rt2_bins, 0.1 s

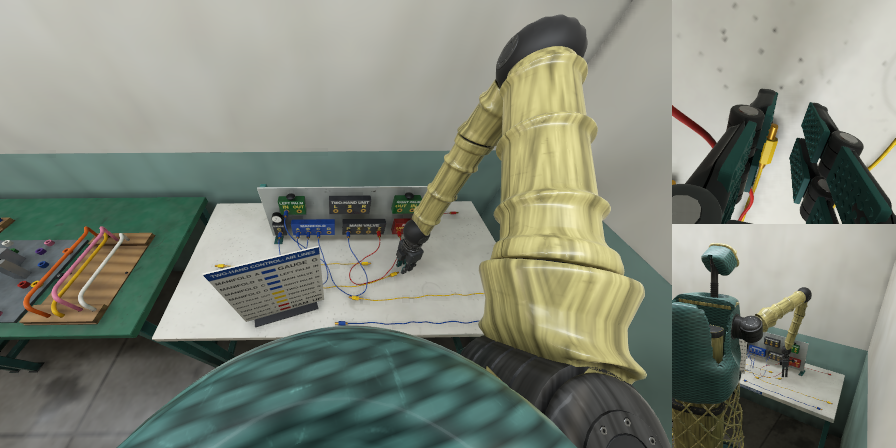R 506 -429 62, 1 -7 -100, -99 -11 0, 23. Base. Head -16 49. Camera 125 -22 872, 63 -18 -75, -28 -96 0

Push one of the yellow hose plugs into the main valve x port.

0 129 127 118 128 128 128 202 128 128 128 128 128
